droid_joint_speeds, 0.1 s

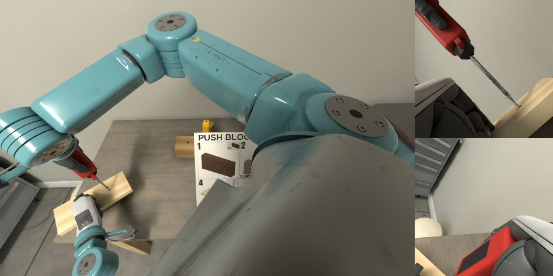R joints 100 20 -103 106 55 -87 105, 499 -62 254, 2 0 -100, 96 -27 2, 35, tips 11 22 123, 22 71 125, 5 73 125. L joints 19 12 -56 90 -60 -39 82, 505 -13 93, 68 -19 -71, -68 19 -71, 0, tips 22 -44 81, 17 -51 125, 6 -43 74. Torso joints 377. Base. Head -55 49. Camera 86 -63 630, 37 -54 -76, -82 -57 0

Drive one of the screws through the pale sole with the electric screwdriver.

[-0.03, -0.01, -0.01, 0.00, -0.03, 0.01, 0.02, 0.79, 0.000, 0.000, 0.000, 0.000, 0.000, 0.000, 0.000, 0.000, 0.000, 0.00, 0.00, 0.00, 0.00, 0.00, 0.00, 0.00, 1.00, -0.011, 0.000, 0.000, 0.000, 0.000, 0.000, 0.000, 0.000, 0.000, 0.000, 0.000, 0.000, 0.00, 0.00, 0.00]
